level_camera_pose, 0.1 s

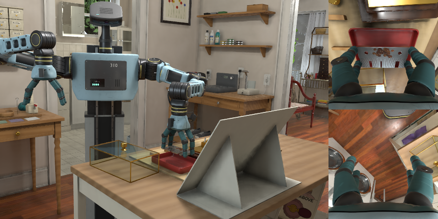R -435 195 1190, 0 100 0, 99 0 14, 112, tips 19 -66 131, 19 66 131, -19 66 131, -19 -66 131. L 63 362 1188, 0 100 1, 66 0 -75, 104, tips 18 60 131, 19 -61 131, -19 -60 131, -19 59 132. Base. Camera 435, 1 18 98, 100 -3 0
R391549548500600500599500514112t500500500i500500500m500500500r500500500 L516590547500600501566500425104t500500500i500500500m500500500r500500500 B500500500

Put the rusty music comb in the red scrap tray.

L516592547500600500566500425090t500479503i500531503m500530503r500473503
